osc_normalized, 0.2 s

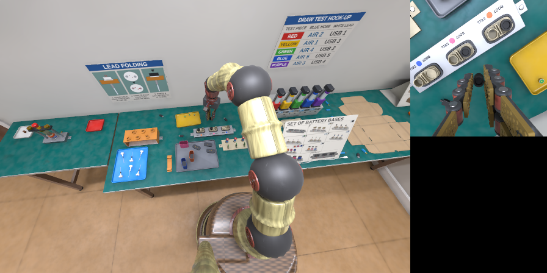R 679 163 114, 1 1 -100, 39 92 1, 16. Base. Camera 48 195 930, 51 0 -86, 1 -100 0

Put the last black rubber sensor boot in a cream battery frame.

[-0.085, -0.262, -0.012, -0.002, 0.004, -0.460, 0.77, 0.000, 0.000, 0.000]
